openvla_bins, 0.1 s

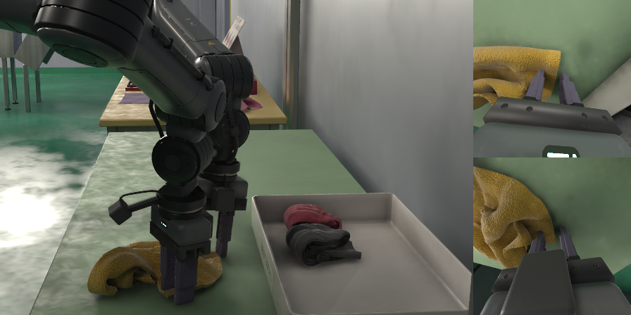R -86 191 1085, -6 94 33, 53 31 -79, 32. L -45 152 1243, -11 97 19, 92 3 39, 32. Base. Camera 1260, 0 -97 -24

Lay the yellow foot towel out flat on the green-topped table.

128 128 128 129 128 128 69 128 128 128 128 128 128 71 128 128 128
